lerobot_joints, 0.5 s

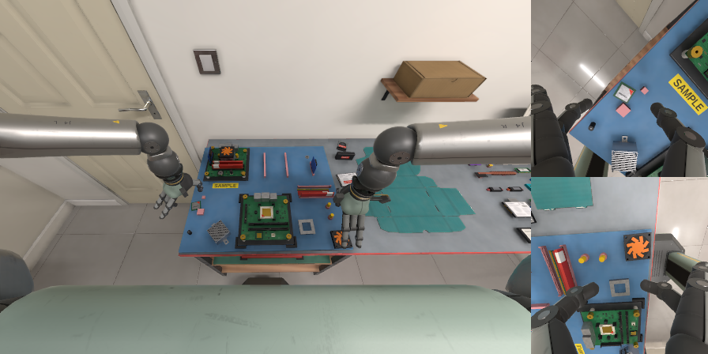R joints 110 54 -125 134 -68 -4 -16, 372 -253 134, 0 0 -100, -100 -3 0, 56, tips 0 -38 135, 23 101 131, 0 36 136, -23 102 129. L joints 104 50 -126 118 -68 -11 -75, 461 303 96, 10 12 -99, 65 -76 -3, 86, tips 0 56 145, 23 -101 131, 0 -48 146, -23 -101 131. Torso joints 775. Base. Head 0 54. Camera 127 1 691, 58 0 -81, 0 -100 0
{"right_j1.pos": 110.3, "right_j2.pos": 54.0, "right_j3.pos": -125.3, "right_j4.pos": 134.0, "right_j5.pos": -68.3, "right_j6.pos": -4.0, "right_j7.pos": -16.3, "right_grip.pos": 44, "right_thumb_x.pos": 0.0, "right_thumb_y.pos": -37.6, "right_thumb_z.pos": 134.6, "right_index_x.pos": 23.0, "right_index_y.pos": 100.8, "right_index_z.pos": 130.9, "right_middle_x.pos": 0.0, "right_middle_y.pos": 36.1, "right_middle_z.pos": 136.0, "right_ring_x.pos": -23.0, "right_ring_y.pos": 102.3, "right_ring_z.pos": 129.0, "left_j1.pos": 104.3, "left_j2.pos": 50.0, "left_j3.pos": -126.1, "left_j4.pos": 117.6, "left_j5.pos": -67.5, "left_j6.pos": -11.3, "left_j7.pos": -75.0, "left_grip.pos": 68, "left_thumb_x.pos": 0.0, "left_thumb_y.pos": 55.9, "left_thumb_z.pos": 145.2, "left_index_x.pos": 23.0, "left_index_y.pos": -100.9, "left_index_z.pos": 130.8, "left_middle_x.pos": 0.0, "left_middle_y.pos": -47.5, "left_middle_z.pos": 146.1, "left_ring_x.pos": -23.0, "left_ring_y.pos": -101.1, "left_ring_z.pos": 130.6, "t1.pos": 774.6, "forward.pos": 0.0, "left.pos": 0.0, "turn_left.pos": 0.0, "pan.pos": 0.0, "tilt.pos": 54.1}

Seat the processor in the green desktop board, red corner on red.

{"right_j1.pos": 110.3, "right_j2.pos": 54.0, "right_j3.pos": -125.3, "right_j4.pos": 134.1, "right_j5.pos": -68.4, "right_j6.pos": -4.0, "right_j7.pos": -16.1, "right_grip.pos": 44, "right_thumb_x.pos": 0.0, "right_thumb_y.pos": -37.5, "right_thumb_z.pos": 133.9, "right_index_x.pos": 23.0, "right_index_y.pos": 103.2, "right_index_z.pos": 128.5, "right_middle_x.pos": 0.0, "right_middle_y.pos": 36.0, "right_middle_z.pos": 135.8, "right_ring_x.pos": -23.0, "right_ring_y.pos": 102.2, "right_ring_z.pos": 129.1, "left_j1.pos": 98.0, "left_j2.pos": 50.2, "left_j3.pos": -123.6, "left_j4.pos": 108.8, "left_j5.pos": -64.0, "left_j6.pos": -4.6, "left_j7.pos": -109.7, "left_grip.pos": 41, "left_thumb_x.pos": 0.0, "left_thumb_y.pos": 41.1, "left_thumb_z.pos": 139.2, "left_index_x.pos": 23.0, "left_index_y.pos": -103.0, "left_index_z.pos": 128.7, "left_middle_x.pos": 0.0, "left_middle_y.pos": -26.1, "left_middle_z.pos": 130.9, "left_ring_x.pos": -23.0, "left_ring_y.pos": -103.0, "left_ring_z.pos": 129.4, "t1.pos": 774.2, "forward.pos": 0.0, "left.pos": 0.0, "turn_left.pos": 0.0, "pan.pos": -0.1, "tilt.pos": 54.1}
